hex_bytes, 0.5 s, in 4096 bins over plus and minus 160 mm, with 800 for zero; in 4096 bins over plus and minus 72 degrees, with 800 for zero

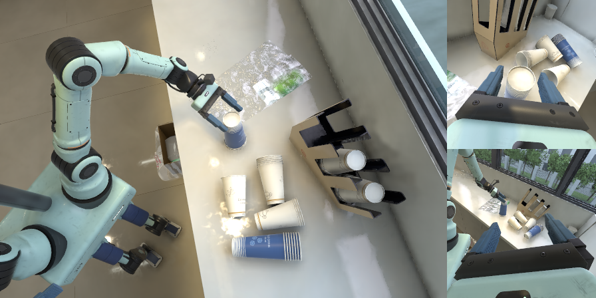R -387 612 -90, 71 16 69, 68 -43 -60, 94. L -64 829 422, 71 50 -49, -57 0 -82, 73. Camera 1009, -10 93 36, 99 10 0

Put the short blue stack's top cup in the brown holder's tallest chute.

80080080080080080000080080180080A8017F96F8
